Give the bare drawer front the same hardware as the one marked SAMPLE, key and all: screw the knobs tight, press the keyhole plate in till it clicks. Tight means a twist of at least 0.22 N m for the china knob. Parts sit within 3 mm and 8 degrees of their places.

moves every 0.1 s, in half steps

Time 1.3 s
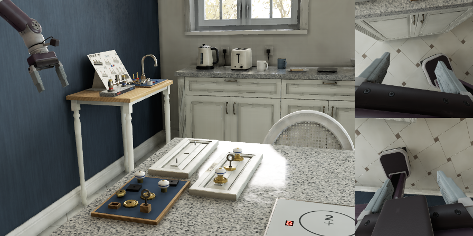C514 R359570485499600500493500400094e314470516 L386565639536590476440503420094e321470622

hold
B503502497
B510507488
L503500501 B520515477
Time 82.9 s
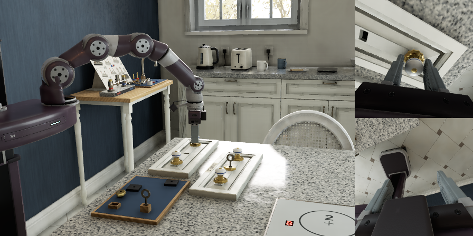C514 R380570489499600500451500413094e353471536 L514630675500600500494500600042e463529656

L497496499502382499500
L497496499500380500500
L497498499500380500500
L497498499502382499500
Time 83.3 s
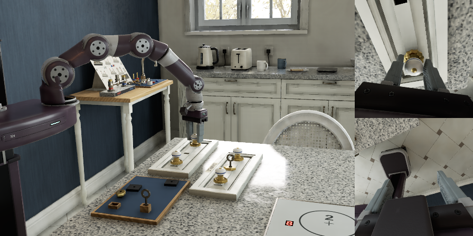C514 R380570489499600500451500413094e353471536 L513630675499600500418500557042e463529656

L497498499502382499500
L497496499501380497500
L497496499501380497500
L497496499502382499500
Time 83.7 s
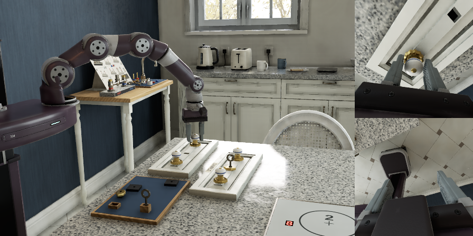C514 R380570489499600500451500413094e353471536 L513629675500600500404500472042e462529656

L497498499500380500500
L500498500502380499500
L498498501502382499500
L497498499502382499500
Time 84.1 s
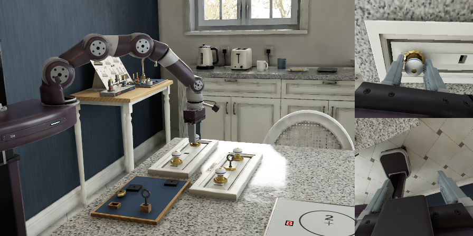C514 R380570489499600500451500413094e353471536 L514630675499600500462500408042e463529656

L497496499502388499486
L497496499502430499500
L497496499499484498500
L497498499500548500500
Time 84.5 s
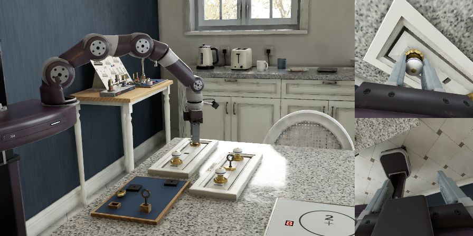C514 R380570489499600500451500413094e353471536 L514630675500600500513500401033e462529656

L497498499500596500500
L497498499500616500494
L497498499498620501500
L497498499498620501500
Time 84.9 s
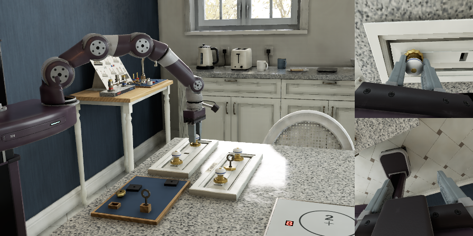C514 R380570489499600500451500413094e353471536 L514630675500600500438500422033e463529656

L497498499498618501500
L497498499498618501500
L497498499498620501500
L497498499499620503500
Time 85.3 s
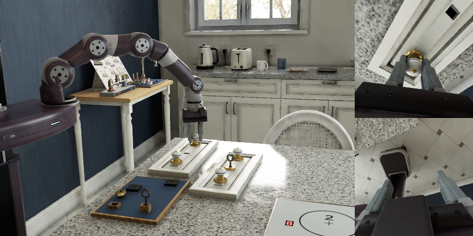C514 R380570489499600500451500413094e353471536 L514630675501600500400501499032e462529656

L497498499499618503500
L497496499499620503500
L497496499499620503500
L497496499501620502500
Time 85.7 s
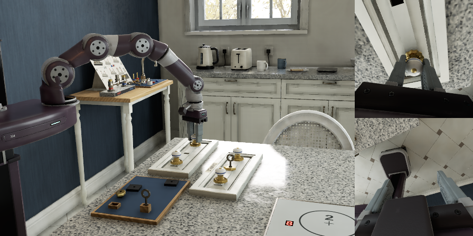C514 R380570489499600500451500413094e353471536 L513630675500600499429501570033e462529656

L497496499501620502500
L497496499500618500500
L497496499500618500500
L497496499500620500500
